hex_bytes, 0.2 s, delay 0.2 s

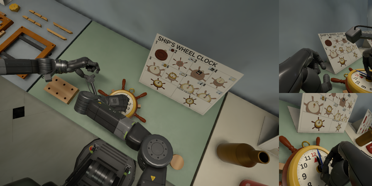R -51 703 179, 10 99 4, 97 -11 21, 0, tips 17 40 106, 19 51 108, 7 44 69, -10 41 61, -21 40 55. L -171 642 306, 73 63 -26, -66 54 -53, 4, tips 18 -33 107, 18 -62 108, 6 -43 74, -10 -40 66, -21 -39 59. Base. Camera 788, 6 95 32, 100 -6 0

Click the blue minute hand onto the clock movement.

8008008067FF814756FEC80181B7EC8087EE7EF8018017EB8008077F18048087F1800800800800800800F5C800800800800800800800800800800800800800800800800800800
